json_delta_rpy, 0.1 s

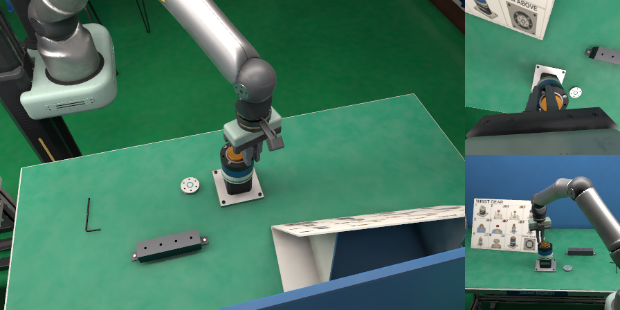R 440 -466 146, 0 0 -100, -95 -30 0, 12. Camera 290 -962 827, 13 60 -79, 97 -23 -2

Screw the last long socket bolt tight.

{"arm": {"position": {"x": 1.1, "y": 0.8, "z": -0.2}, "rotation": {"roll": 0.2, "pitch": -0.1, "yaw": 12.1}, "grip": 0.20}}
